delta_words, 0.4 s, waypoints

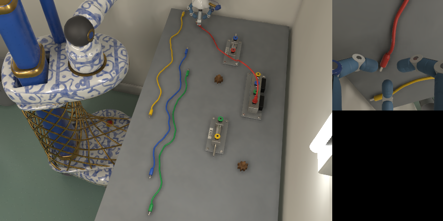R 162 1134 1343, -1 100 -2, -92 -2 -38, 33, tips 0 -24 133, 21 12 133, -21 12 132. Base. Camera 1174, 0 82 58, 100 0 0

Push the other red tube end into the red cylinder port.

R right 1 down 4 away 2 cw 3 close 1t500500500i500500500m500501500 B500500500
